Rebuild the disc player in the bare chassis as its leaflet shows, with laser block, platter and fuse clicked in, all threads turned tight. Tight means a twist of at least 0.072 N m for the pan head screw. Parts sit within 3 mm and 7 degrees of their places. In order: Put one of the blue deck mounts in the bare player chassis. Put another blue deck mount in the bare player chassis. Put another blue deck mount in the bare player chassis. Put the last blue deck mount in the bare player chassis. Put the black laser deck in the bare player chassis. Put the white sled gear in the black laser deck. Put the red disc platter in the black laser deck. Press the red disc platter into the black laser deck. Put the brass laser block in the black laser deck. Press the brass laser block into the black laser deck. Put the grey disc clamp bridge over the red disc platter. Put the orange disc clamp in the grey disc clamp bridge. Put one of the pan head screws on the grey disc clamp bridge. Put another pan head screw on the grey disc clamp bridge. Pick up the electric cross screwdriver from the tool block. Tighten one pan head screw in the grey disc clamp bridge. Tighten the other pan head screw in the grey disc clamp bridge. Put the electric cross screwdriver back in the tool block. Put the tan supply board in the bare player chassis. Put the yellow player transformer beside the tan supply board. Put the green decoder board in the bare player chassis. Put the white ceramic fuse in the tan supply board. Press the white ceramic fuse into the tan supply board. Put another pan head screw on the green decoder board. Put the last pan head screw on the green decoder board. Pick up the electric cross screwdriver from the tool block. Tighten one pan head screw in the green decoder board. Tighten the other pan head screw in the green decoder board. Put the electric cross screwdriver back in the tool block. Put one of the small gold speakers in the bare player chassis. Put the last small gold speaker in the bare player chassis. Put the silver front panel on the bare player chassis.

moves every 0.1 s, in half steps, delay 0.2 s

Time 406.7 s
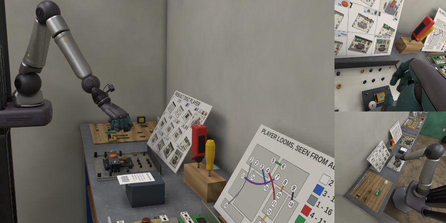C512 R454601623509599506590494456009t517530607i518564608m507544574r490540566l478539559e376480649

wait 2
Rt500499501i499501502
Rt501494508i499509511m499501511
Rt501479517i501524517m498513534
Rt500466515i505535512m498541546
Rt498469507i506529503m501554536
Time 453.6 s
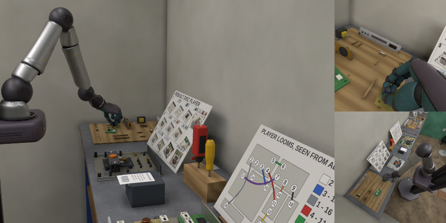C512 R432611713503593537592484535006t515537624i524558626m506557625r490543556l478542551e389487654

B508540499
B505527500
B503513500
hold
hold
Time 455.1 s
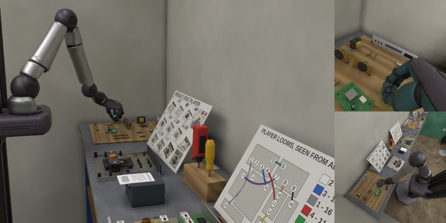C512 R431611731503593537593484534006t515537624i524558626m506557625r490543556l478542551e387487672

R525498428498550506500
R539496401498560506500
R551496384498562506500
R558494374498560506500
R564494369501558504500
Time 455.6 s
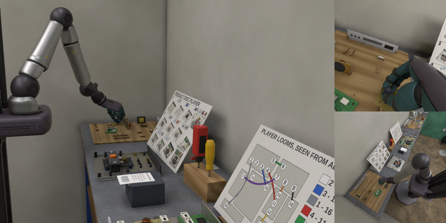C512 R437610716511593534599487502006t515537624i524558626m506557625r490543556l478542551e381485673

R567492366501554504500
R568492364501552504500
R568492364501550504500
R566492363501550504500
R566492361501550504500
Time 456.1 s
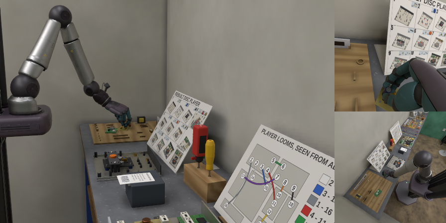C512 R452609687521594528592491461006t514537624i524558626m506557625r490543556l478542551e382484669

R566492361501548504500
R565494359503548503500
R564496361503546503500
R561498358503546503500
R559500359501546503500
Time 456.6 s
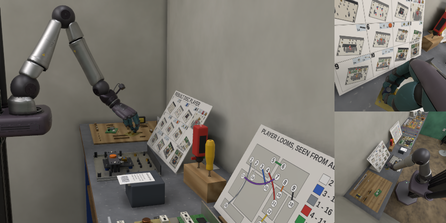C512 R465608662526594522576495435006t514537624i524558626m506557625r490543556l478542551e388485666

R557502357501548503500
R555506358504550501500
R552512359504550501500
R547520364504550501500
R536534377504550501500
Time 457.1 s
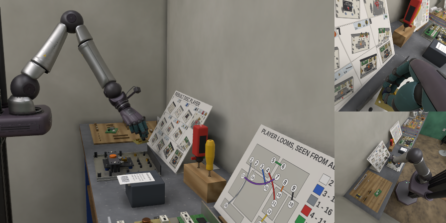C512 R477609633530594515550498414006t514537624i524558626m506557625r490543556l478542551e398491666

R523544398504544501500
R513550433504532501500e557544480
R504548461t501513496i498490496e542544507
R500534485e526532517
hold
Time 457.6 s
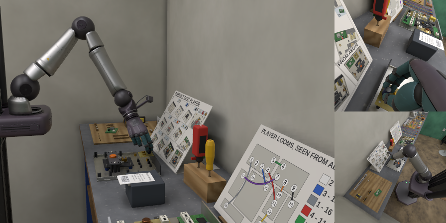C512 R482619614532594509525501403006t514536624i524558625m506557625r490543556l478542551e411498658

hold
hold
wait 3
R496500499
hold
hold
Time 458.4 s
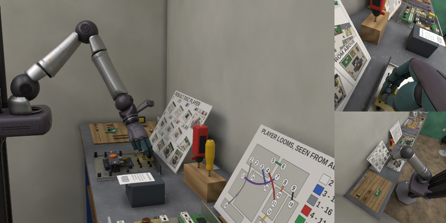C512 R482620614532594509525500403006t514536624i524557625m506557625r490543556l478542551e412500660

hold
R497502503494496505500
R496506507491490510500
R496512507491490510500
R497516503
R497516501
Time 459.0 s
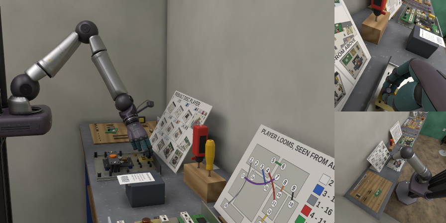C512 R482621614529595507527498404006t514536624i524557625m506557625r490543556l478542551e413500660

R498514499499500502500
R498514499
R499514497
R499512497
hold
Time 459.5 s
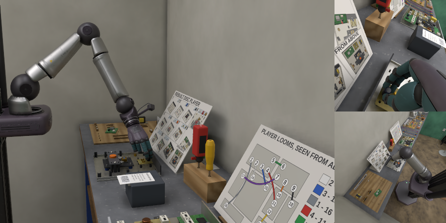C512 R481624615527596505529497404006t514536624i524557625m506557625r490543556l478542551e415503661

hold
hold
Rt501511497i499493498m500495498
Rt500504499i500498499m500498499
Rt500499500i500501500m500501500
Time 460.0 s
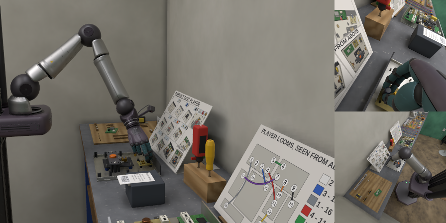C512 R482625615527596505529497404006t514536625i524557625m506557625r490543556l478542551e415504661

Rt500497500i500503500m500503500
Rt500495500i500505500m500505500
R498498499t501483500i500512500m500518500r500498504l501498503
Rt501476500i499520500m500525500r500499503l500499503
Ri499520500r500498506l500498505
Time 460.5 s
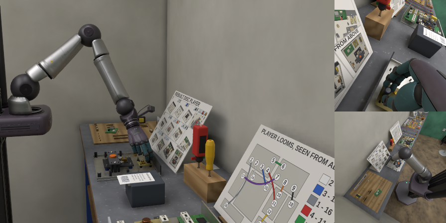C512 R482625615527596505529497404022t514528625i524565626m506565625r490543557l478541552e415504661

Rm501509500r500499504l500499503
Rr500500504l500500503
Rt500499500r500500502l501500502
Rr500500502
Rr500500502l501500501
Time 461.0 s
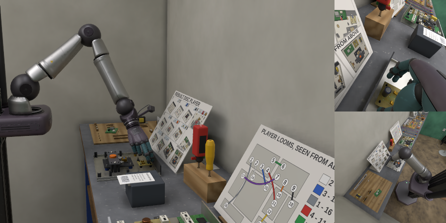C512 R481625615527596505529497404061t515509625i523584626m507584625r490541564l479540558e415503661

Rr500500502l500500501
R498496499
R498482499r500499501l500499501
R497468501
R496460511500492500500
R492460527498484499500
R487458561496470501500
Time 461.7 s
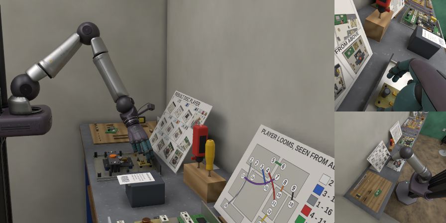C512 R481622615527596506529497404061t515509625i523584625m507584625r490540566l478539560e413500659

R481454595496460501500e440466546
R478454623494454500500e429464551
R475458639494452500500e426466548
R474466649494454498500
R475470654496456499500
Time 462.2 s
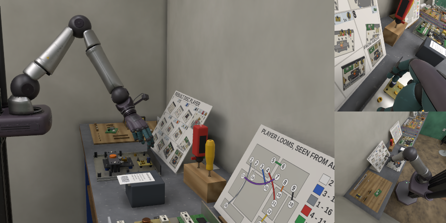C512 R478613634525597509553494416061t515509625i523584625m507584625r490540566l478539560e401493667

R476476656496458499500
R478480657496460499500
R478482659496462499500e461490523
R477484660496462499500e466496527
R477486660496462499500e470500528
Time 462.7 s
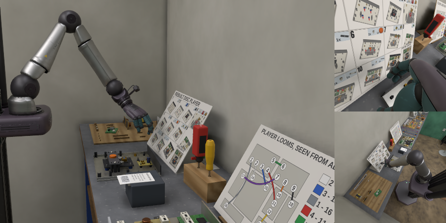C512 R474608666522597512575491435061t515509625i523584625m507584625r490540566l478539560e390489672

R479488661497464497500
R479490661499464497500
R479492661499466497500
R479492661499466497500
R481494662497466497500e497524537
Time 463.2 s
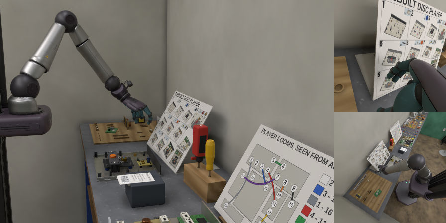C512 R470606699520597515589488456061t515509625i523584625m507584625r490540566l478539560e386490677

R481494662497466497500e500528540
R480496664499466497500e501534542
R481498662499466497500
R481498662499466496500
R481500662499466496500
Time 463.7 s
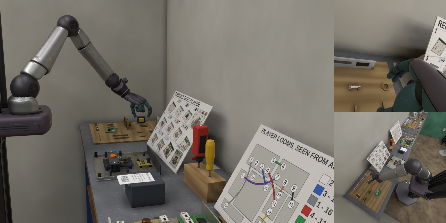C512 R467605733518597517597486479061t515509625i523584625m507584625r490540566l478539560e386495685

R481502662499466496500
R481504662499466496500e519562548
R481508660499464496500e520570550
R481512660501464496500e520580550
R483520654501464496500e522590549
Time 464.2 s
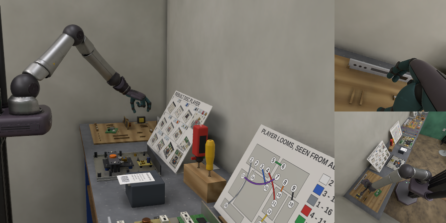C512 R463607769515597520598483505061t515509625i523584625m507584625r490540566l478539560e390507694

R485532636501466496500
R489544610501470496500
R492550571501480496500
R494550538
R498534514
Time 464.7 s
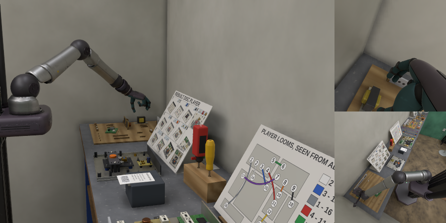C512 R460614793513597522595482525061t515509625i523584625m507584625r490540566l478539560e395524702

R497518501
hold
hold
hold
hold
